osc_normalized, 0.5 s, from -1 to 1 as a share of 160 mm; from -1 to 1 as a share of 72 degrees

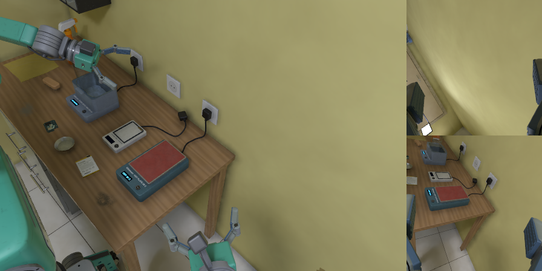R 372 -317 408, 44 86 -27, 90 -42 12, 116. L 482 208 412, 70 -64 -32, 72 64 28, 116. Base. Camera 171 -532 965, 45 51 -73, 79 -61 6

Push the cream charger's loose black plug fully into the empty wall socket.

[0.000, 0.008, 0.002, 0.000, 0.000, 0.000, -1.00, 0.000, 0.008, -0.002, 0.000, 0.000, 0.000, -1.00, 0.002, 0.112, -0.080]
